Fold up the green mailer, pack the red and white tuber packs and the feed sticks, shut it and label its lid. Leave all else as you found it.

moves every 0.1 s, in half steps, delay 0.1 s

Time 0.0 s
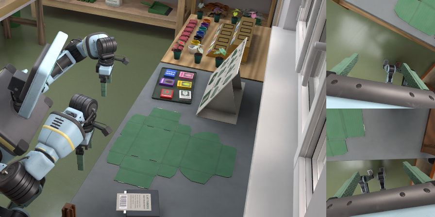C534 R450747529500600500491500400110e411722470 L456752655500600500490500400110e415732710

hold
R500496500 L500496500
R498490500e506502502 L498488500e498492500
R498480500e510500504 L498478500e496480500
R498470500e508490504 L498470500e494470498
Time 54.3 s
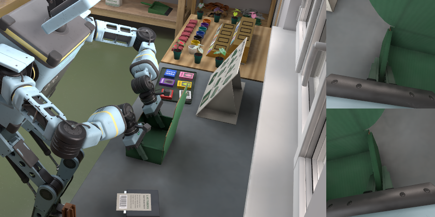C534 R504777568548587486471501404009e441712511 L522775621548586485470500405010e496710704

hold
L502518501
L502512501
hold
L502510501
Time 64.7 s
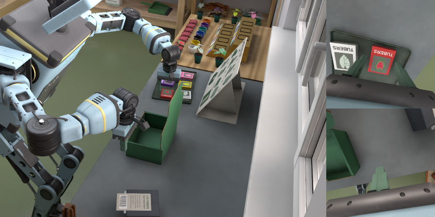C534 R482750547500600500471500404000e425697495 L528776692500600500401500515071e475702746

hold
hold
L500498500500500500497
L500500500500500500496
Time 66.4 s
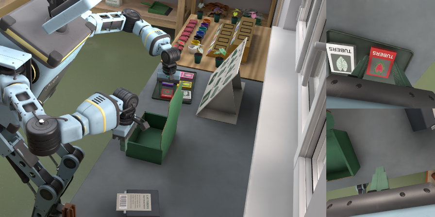C534 R482751547500600500471500404000e425697495 L528777692500600500401500513057e475703746

L500448500500470500500e496478507
L500440500500464500500e496474507
L498440499500464500500
L498442494500464500500
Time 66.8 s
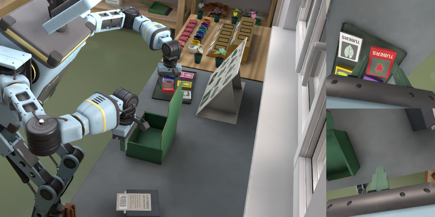C534 R482750547500600500471500404000e425697495 L528766692500600500400500492057e474699747

L499446490501462502500
L499452482500462500500
L497460474500464500500
L495468468500464500500
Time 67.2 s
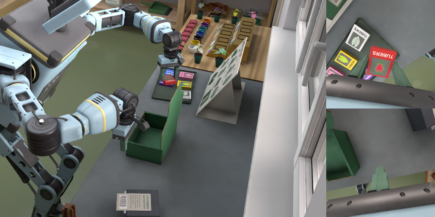C534 R482751547500600500471500404000e425697495 L527754690500600500407500464057e475696747

L494478464500462500500
L492486457500462500500
L493490452500464500500e522492475
L492496444498464501500
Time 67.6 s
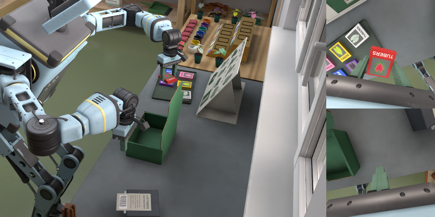C534 R482751547500600500471500404000e425697495 L526749682500600500421501439057e479695743

L491500440498462501500
R500502500 L488502437500462500500
L490500434500464500500
L489502430500464500500
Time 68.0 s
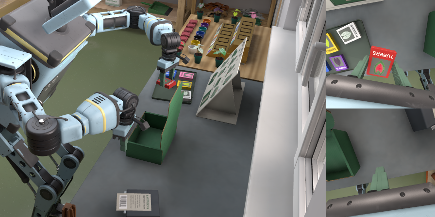C534 R482751547500600500471500404000e425697495 L524748669500600500441500419057e484695735

L488502427500464500500e531498448
L485504417500468500500e533498439
L483504409498476501500e532502431
L480506402498488501500e532506420
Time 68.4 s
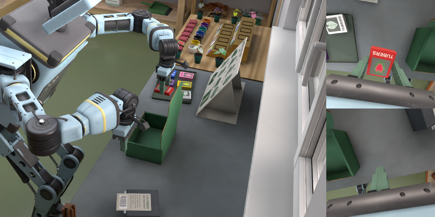C534 R482751547500600500471500404000e425697495 L521749652500600501464501407057e491695723

L479508396e529504413
L476510393
L476508394
L476508394
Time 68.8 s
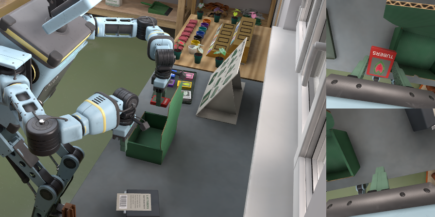C534 R482751547500600500471500404000e425697495 L516751629500600500469500405057e498696705

L478510394
L476510394e500500398
L476508394
L477508398
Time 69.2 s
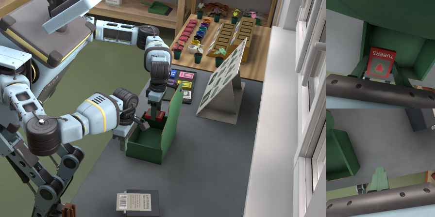C534 R482751547500600500471500404000e425697495 L511753606500600500469500405057e499698683

L480510406
L484506428
L488504451
L495502476
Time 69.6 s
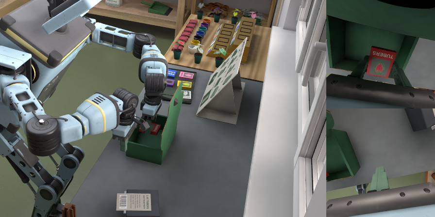C534 R482751547500600500471500404000e425697495 L506754586500600500469500405057e496699663

hold
hold
hold
hold
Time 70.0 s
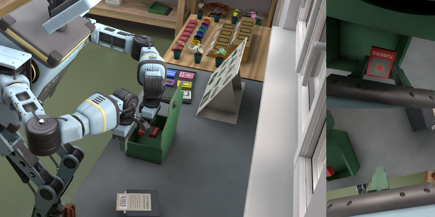C534 R482751547500600500471500404000e425697495 L506755583500600500469500405057e495699660

L502514501500498500500
L503532503e500510500
L502552501e498520499
L502564501e496528495
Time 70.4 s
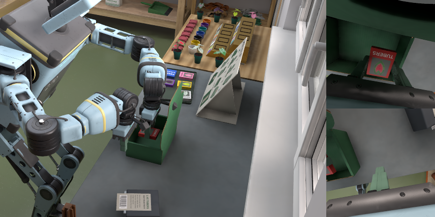C534 R482751547500600500471500404000e425697495 L506758583500600500470500405057e495700660

L500566500e495534495
L500556500
L500542500
L502530501
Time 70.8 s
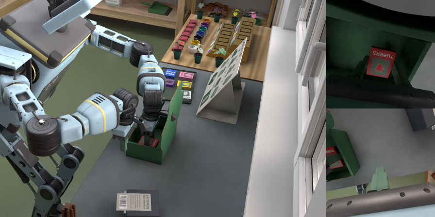C534 R482751547500600500471500404000e425697495 L506772583500600500470500405057e493707659

L500526500
L500524500500500500509
L500514500
hold
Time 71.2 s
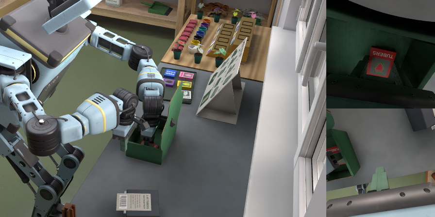C534 R482751547500600500471500404000e425697495 L506778583500600500470500405065e492711659

hold
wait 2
L500480500
L500458500
L500432500
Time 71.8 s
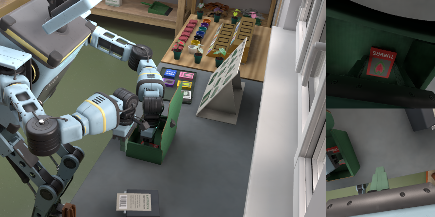C534 R482751547500600500471500404000e425697495 L506777583500600500470500405066e493710659

L501412502e511448503
L501402512
L504408530
L514440563
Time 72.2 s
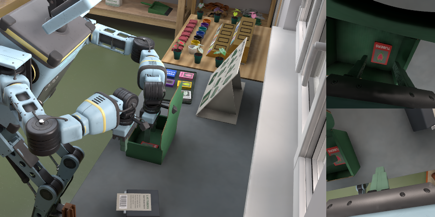C534 R482751547500600500471500404000e425697495 L506759584500600500470500405066e495700661

L522474592
L524494606e517496603
L522498606e510496601
L522498606e503496599
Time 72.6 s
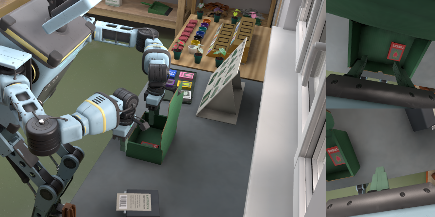C534 R482751547500600500471500404000e425697495 L510751602500600500470500405066e499697679

L522498606e496498597
L522498606e490496596
L522500606
L524500606
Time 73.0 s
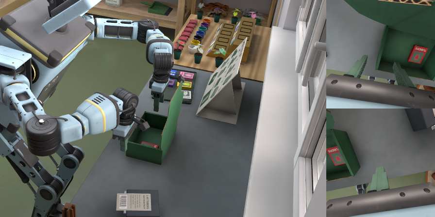C534 R482751547500600500471500404000e425697495 L515750626500600499470500405066e498696702

L527498604502498499521
L536498604502496499500
L541498601500494500500e470494569
L548498597500490500500e473490558
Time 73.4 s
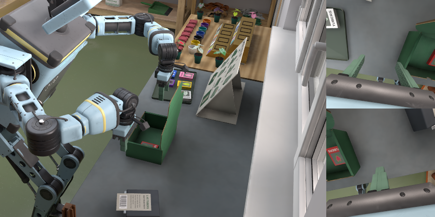C534 R482751547500600500471500404000e425697495 L522750649500600500471500404086e493696721

L555500592500486500500e477494544
L561502589501484502500e479498535
L564498588500484500500
L566502585502482499500
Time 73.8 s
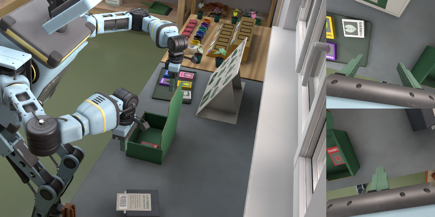C534 R482750547500600500471500404000e425697495 L534750670500600500481499402087e487695732

L565508583502482499500
L555530570500486500500
L542552554500490500500
L526556532
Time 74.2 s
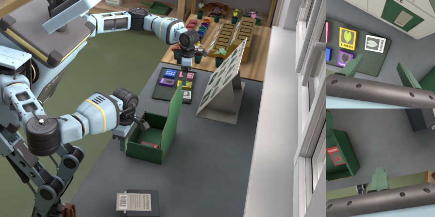C534 R482751547500600500471500404000e425697495 L547753687499600500493500400087e486696734

L512544511
L502524501501500498500
L500508500
Le499494502
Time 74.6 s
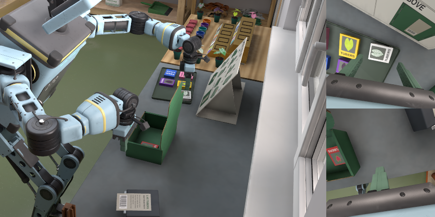C534 R482751547500600500471500404000e425697495 L551762691500600500495500400087e486700733

hold
hold
L500518500
L500538500
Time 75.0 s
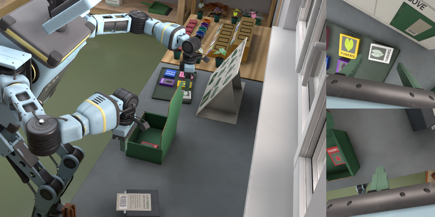C534 R482751547500600500471500404000e425697495 L551762692500600500495500400087e486699733

L500550500
L501552502
L499550502
L500540500
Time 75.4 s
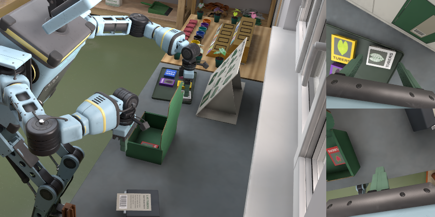C534 R482751547500600500471500404000e425697495 L551772692500600500495500400087e486704732

L499524498
hold
L500500500
L501498502500498500497
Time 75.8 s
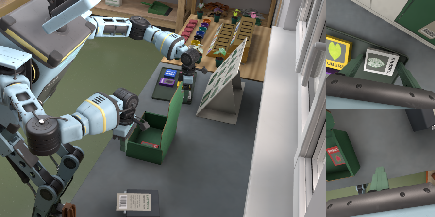C534 R482751547500600500471500404000e425697495 L551778692500600500495500400087e486706731

L500498500500498500496
L500500500500500500500
L500500500500502500497
hold
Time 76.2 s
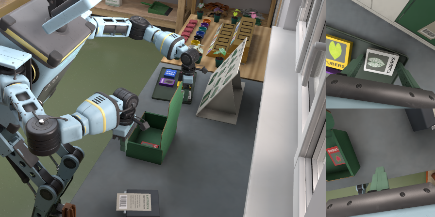C534 R482751547500600500471500404000e425697495 L551778692500600500496500400083e486706731

L500500500500500500497
hold
L500500500500500500497
hold
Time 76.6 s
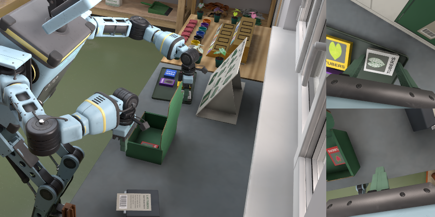C534 R482751547500600500471500404000e425697495 L551778692500600500495500400077e486706731

L500500500500500500497
hold
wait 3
L500482500
L500462500500504500500e500478506
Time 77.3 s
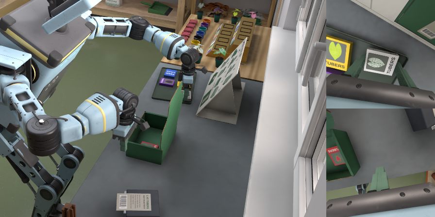C534 R482751547500600500471500404000e425697495 L551777692500600500495500400073e486706731

L500436500500506500500e500468508
L498416499500508500500e499464511
L493406490500510500500
L481408476500510500500
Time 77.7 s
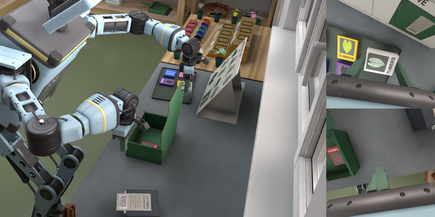C534 R482751547500600500471500404000e425697495 L550762692500600500490500400073e486700733

L464430454500512500500
L450454435501512502500
L441478423501512502500e507490490
L437494418500512500500e510494485
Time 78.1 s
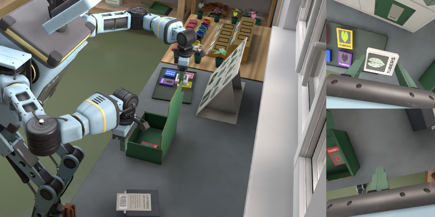C534 R482751547500600500471500404000e425697495 L542748680500600501481501402073e486695734

L439502416498510501500e513500480
L441504415498510501500e517502472
L446504413500510500500
L451504408501508502500
